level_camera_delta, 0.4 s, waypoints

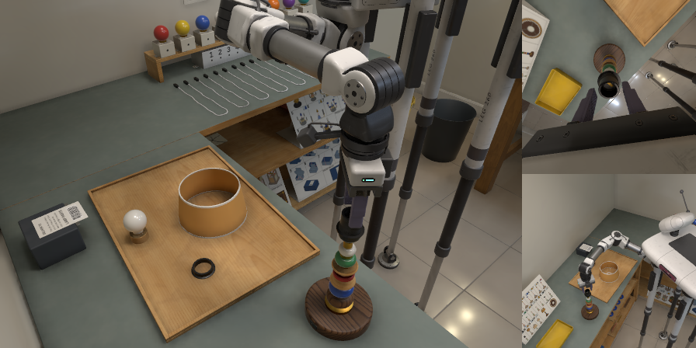R 143 470 503, 0 100 -1, 2 1 100, 46. Base. Camera 762, -2 61 79, 100 3 0

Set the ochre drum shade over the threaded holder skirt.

R461488560497456499500 B500500500
